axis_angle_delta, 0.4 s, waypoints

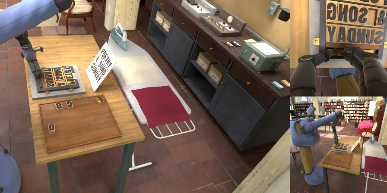R 541 74 920, 21 -14 -97, -23 -97 9, 31, tips 0 -26 176, 15 27 178, -15 28 178. Base. Camera 206 -1260 1917, 54 54 -64, 79 -58 18

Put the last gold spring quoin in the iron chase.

position: 0.0 -0.2 -0.2; rotation: 0.72 0.70 -0.01 8.6; gripper: 1.6; thumb: 0.0 0.9 -0.3; index: 0.0 -0.7 -0.2; middle: 0.0 -0.9 -0.2
base: 0.0 0.0 0.1
